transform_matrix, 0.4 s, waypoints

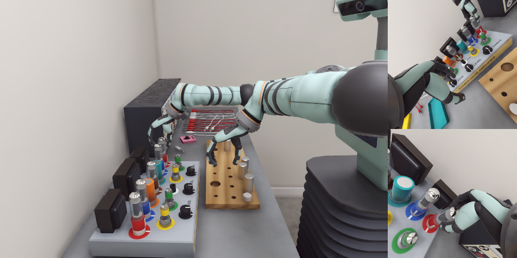R 703 -119 142, 2 3 -100, 100 -3 2, 40, tips 13 13 104, 17 65 105, 3 65 105. L 488 94 181, 0 0 -100, -100 1 0, 42, tips 13 -12 105, 18 -67 105, 4 -67 105. Base. Camera 538 685 494, 5 -94 -35, -100 -4 -3
right matrix: 0.030 0.999 0.018 0.703 0.999 -0.030 0.026 -0.119 0.026 0.018 -0.999 0.142; gripper: 0.040; thumb: 0.013 0.013 0.104; index: 0.017 0.065 0.105; middle: 0.003 0.065 0.105
left matrix: -0.010 -1.000 0.004 0.488 -1.000 0.010 -0.001 0.094 0.001 -0.004 -1.000 0.181; gripper: 0.042; thumb: 0.013 -0.012 0.105; index: 0.018 -0.067 0.105; middle: 0.004 -0.067 0.105
base: 0.000 0.000 0.000

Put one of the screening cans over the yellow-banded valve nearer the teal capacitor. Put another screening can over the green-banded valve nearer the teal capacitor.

right matrix: 0.029 0.999 0.019 0.672 0.999 -0.030 0.026 -0.132 0.027 0.018 -0.999 0.200; gripper: 0.043; thumb: 0.013 0.012 0.104; index: 0.018 0.067 0.105; middle: 0.004 0.067 0.105
left matrix: -0.010 -1.000 0.004 0.489 -1.000 0.010 -0.001 0.095 0.001 -0.004 -1.000 0.182
